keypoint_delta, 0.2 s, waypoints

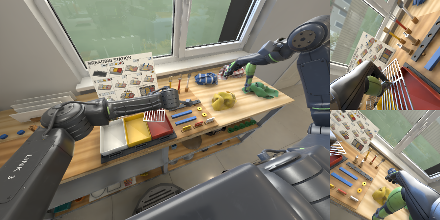R 309 276 412, 0 100 0, -35 0 94, 96, tips 15 -12 123, 21 106 124, 4 106 125, -13 107 122, -28 104 102. L -54 434 402, -36 93 8, 13 13 -98, 0, tips 14 -40 124, 17 -51 126, 6 -45 63, -10 -42 57, -22 -42 51. Base. Camera 1370, 0 75 66, 100 0 0

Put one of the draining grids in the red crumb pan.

R500500500 L512513484503501482495501480t507463478i508537477m500500500r500500500l501501501 B500500500
